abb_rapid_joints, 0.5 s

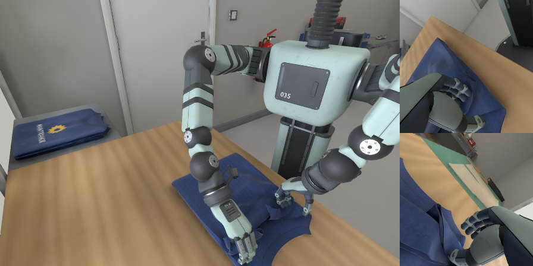R joints 104 3 35 74 -12 -16 -67, 555 81 32, 4 20 -98, 27 94 20, 38, tips 12 13 105, 17 64 105, 3 64 105, -10 64 103. L joints 134 11 9 124 -11 -17 -104, 359 134 34, 6 20 -98, 26 94 21, 38, tips 13 -14 105, 18 -64 106, 3 -65 105, -10 -65 102. Torso joints 685. Base. Camera 837 203 517, -64 -56 -52, -66 75 0
T_ROB_R: MoveAbsJ [104.1,3.1,34.9,73.9,-12.0,-15.9,-67.2], vmax, fine, tool0;
T_ROB_R: g_MoveTo 38.2;
T_ROB_R: Set_thumb [12.4,13.5,104.6];
T_ROB_R: Set_index [17.4,64.2,105.3];
T_ROB_R: Set_middle [3.3,64.3,105.4];
T_ROB_R: Set_ring [-10.2,64.4,102.6];
T_ROB_L: MoveAbsJ [134.1,11.1,8.7,124.2,-10.6,-17.1,-103.7], vmax, fine, tool0;
T_ROB_L: g_MoveTo 37.6;
T_ROB_L: Set_thumb [13.0,-14.1,104.9];
T_ROB_L: Set_index [17.5,-64.1,105.6];
T_ROB_L: Set_middle [3.5,-64.6,104.8];
T_ROB_L: Set_ring [-10.5,-64.8,102.0];
Set_torso [685.3];
Set_base [0.0,0.0,0.0];

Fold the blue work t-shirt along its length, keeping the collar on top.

T_ROB_R: MoveAbsJ [102.1,-1.4,36.3,68.2,-10.6,-17.0,-65.0], vmax, fine, tool0;
T_ROB_R: g_MoveTo 36.3;
T_ROB_R: Set_thumb [12.4,15.4,104.6];
T_ROB_R: Set_index [17.5,64.3,105.3];
T_ROB_R: Set_middle [3.3,64.2,105.5];
T_ROB_R: Set_ring [-10.1,64.5,102.6];
T_ROB_L: MoveAbsJ [134.4,14.0,4.2,122.4,-11.2,-20.5,-108.2], vmax, fine, tool0;
T_ROB_L: g_MoveTo 37.4;
T_ROB_L: Set_thumb [12.9,-13.7,104.6];
T_ROB_L: Set_index [17.6,-63.9,105.6];
T_ROB_L: Set_middle [3.5,-64.7,104.8];
T_ROB_L: Set_ring [-10.4,-64.9,101.9];
Set_base [0.1,0.0,0.0];
